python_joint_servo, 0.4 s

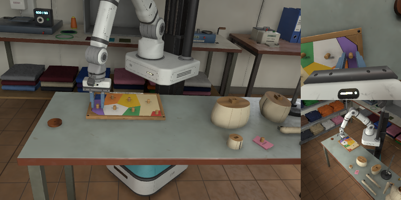R joints -17 41 115 -1 24 -28, 513 138 769, 0 -1 -100, 72 -70 0, 30. Torso joints 467. Base. Camera 1059 948 1294, -66 -60 -45, -70 71 7
arm.servo_j([-0.297, 0.713, 2.012, -0.011, 0.421, -0.491])
arm.gripper.move(0.030)
torso.move(0.467)
base.move(0.000, 0.000, 0.000)

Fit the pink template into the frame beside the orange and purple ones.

arm.servo_j([-0.362, 0.632, 2.035, -0.010, 0.481, -0.387])
